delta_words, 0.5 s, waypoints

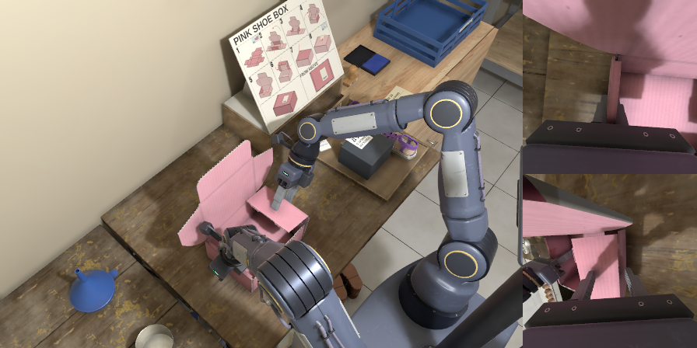R 58 1028 660, -33 86 -39, 56 51 66, 55. L -90 1103 510, -22 96 19, 65 0 76, 9. Base. Camera 1124, 0 81 59, 100 0 0

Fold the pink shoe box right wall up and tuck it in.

R left 17 down 21 near 14 tipaway 19 cw 1 tipright 5 close 15 L down 3 away 2 tipaway 1 tipleft 1 close 9 B500500500
